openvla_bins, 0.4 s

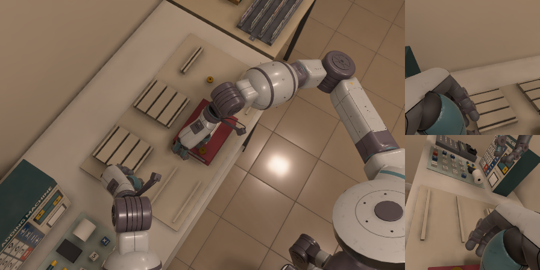R -35 49 1422, -8 41 91, -88 40 -26, 35, tips 16 32 153, 34 86 155, 9 86 154. L -203 126 1223, 23 6 97, 85 47 -23, 17, tips 21 -39 153, 30 -76 155, 6 -76 155. Base. Camera 1386, 9 -41 -91

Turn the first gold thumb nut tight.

141 128 129 128 128 128 89 131 127 128 128 128 128 128 128 128 128 128 128 128 128 128 35 128 128 128 128 128 128 128 128 128 128 128 128
